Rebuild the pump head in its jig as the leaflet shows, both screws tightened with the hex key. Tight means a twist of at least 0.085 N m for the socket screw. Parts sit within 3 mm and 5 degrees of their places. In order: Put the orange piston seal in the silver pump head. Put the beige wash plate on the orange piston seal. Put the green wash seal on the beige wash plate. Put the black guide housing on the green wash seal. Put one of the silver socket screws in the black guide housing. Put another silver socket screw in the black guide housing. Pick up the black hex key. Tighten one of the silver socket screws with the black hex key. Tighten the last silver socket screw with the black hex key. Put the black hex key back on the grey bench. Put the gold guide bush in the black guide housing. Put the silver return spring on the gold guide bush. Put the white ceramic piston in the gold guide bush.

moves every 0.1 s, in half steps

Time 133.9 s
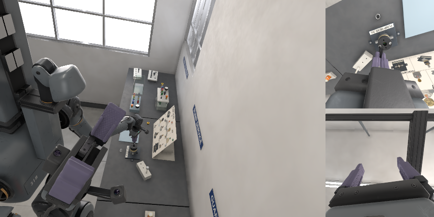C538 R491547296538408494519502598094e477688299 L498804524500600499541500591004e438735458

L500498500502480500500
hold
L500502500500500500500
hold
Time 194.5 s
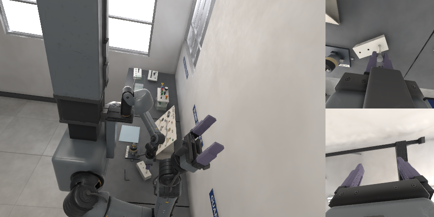C538 R553587348538408501502502600094e538728349 L528817478500600500502500400020e497725540

L499454504e506468509
L485448526e485452526
L470444551e453448540
L455446570
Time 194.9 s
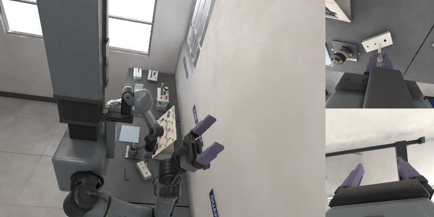C538 R553587348538408501502502600094e538728349 L524805486500600500502500400020e493716545

L451450581
L450452586
L449454588
L447458590
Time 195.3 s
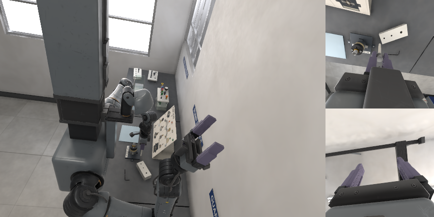C538 R553587348539408501502502600094e538728349 L512794505500600500502500400020e469703555

L447464590
L444472593
L447480590
L458500572
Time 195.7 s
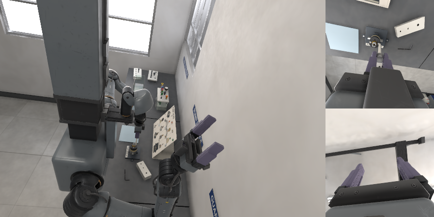C538 R553587348539408501502502600094e538728349 L501789523500600500502500400020e443689554

L473518546
L486516523
hold
hold
hold
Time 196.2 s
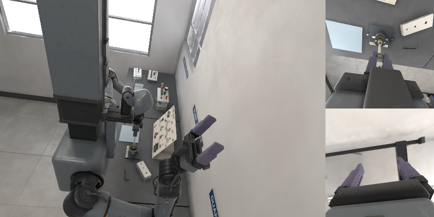C538 R553587348539408501502502600094e538728349 L497792530500600500502500400020e438686553

L502514500
L502526500
L500528498
L500524498
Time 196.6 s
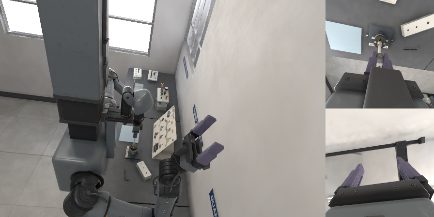C538 R553587348538408501502502600094e538728349 L498796529500600500502500400020e440687554

L500518500
L500514500
L500516500
L500518500
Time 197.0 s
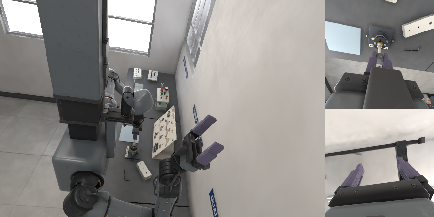C538 R553587348538408501502502600094e538728349 L498800529500600500502500400020e442688554

L500514500
hold
hold
hold
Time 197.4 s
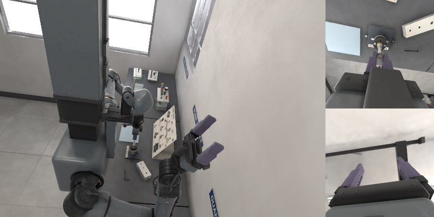C538 R553587348538408501502502600094e538728349 L498801529500600500502500400020e443689554

L500516500
L500528500
L500534500
L500536500
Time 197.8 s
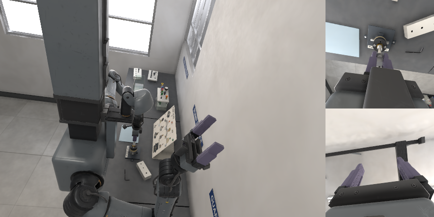C538 R553587348538408501502502600094e538728349 L498806530500600500502500400020e445690555

L500536500
L500534500
L500534500
L500534500
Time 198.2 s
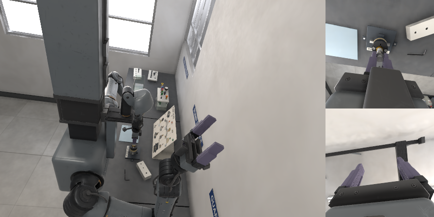C538 R553587348538408501502502600094e538728349 L498813530500600500502500400020e449693555

L500530498
L500522498
L500514500
hold
hold
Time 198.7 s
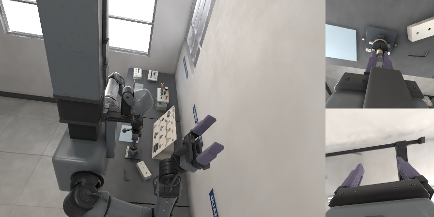C538 R553587348538408501502502600094e538728349 L498816529500600500502500400020e451694555

L500506500
L500502500500500500511
hold
hold
hold
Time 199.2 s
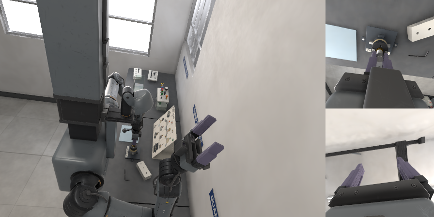C538 R553587348538408501502502600094e538728349 L498816529500600500502500400025e451694555

hold
hold
L500496500
L500478500
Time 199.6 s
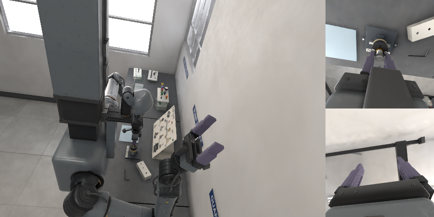C538 R553587348538408501502502600094e538728349 L498815529500600500502500400031e451694555

L500458498500500500540
L493450485500500500540e469484496
L488452470500500500540
L479460449500500500535
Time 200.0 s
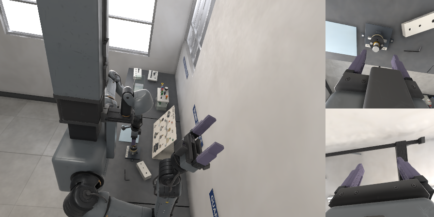C538 R553587348538408501502502600094e538728349 L496804525500600500502500400080e445691555

L473466438
L476474444
L483482457
L491492477
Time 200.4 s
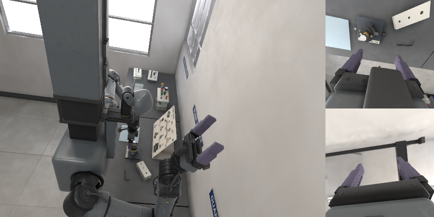C538 R553587348538408501502502600094e538728349 L491799514500600501502501400094e444690554

L496498493
hold
L500500500
hold
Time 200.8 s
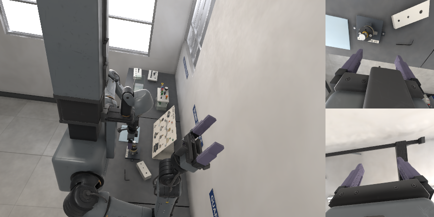C538 R553587348538408501502502600094e538728349 L491799513500600500502500400094e444690554

hold
hold
hold
hold
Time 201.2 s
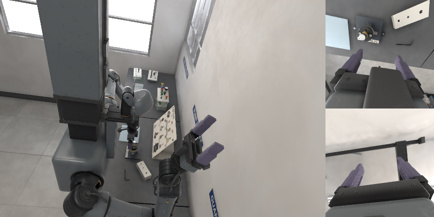C538 R553587348538408501502502600094e538728349 L491799513500600500502500400094e444690554

done
